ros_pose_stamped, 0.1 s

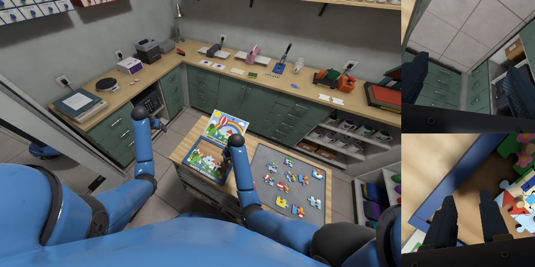R 468 -128 65, 0 0 -100, -46 89 0, 30. L 590 324 168, 35 -1 -94, 3 100 0, 94. Base. Camera 103 7 822, 59 6 -81, 9 -100 0
right_pose: {position: {x: 0.4679, y: -0.1277, z: 0.0648}, orientation: {x: -0.239, y: 0.971, z: 0.001, w: 0.002}}
right_gripper: {position: 0.0300}
left_pose: {position: {x: 0.5903, y: 0.3245, z: 0.1683}, orientation: {x: 0.014, y: 0.984, z: -0.002, w: 0.176}}
left_gripper: {position: 0.0940}
base: {forward: 0.0000, left: 0.0000, turn_left: 0.000}

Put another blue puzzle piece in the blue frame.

right_pose: {position: {x: 0.4758, y: -0.1872, z: 0.0645}, orientation: {x: -0.093, y: 0.996, z: 0.002, w: -0.002}}
left_pose: {position: {x: 0.5904, y: 0.3242, z: 0.1683}, orientation: {x: 0.014, y: 0.984, z: -0.001, w: 0.176}}
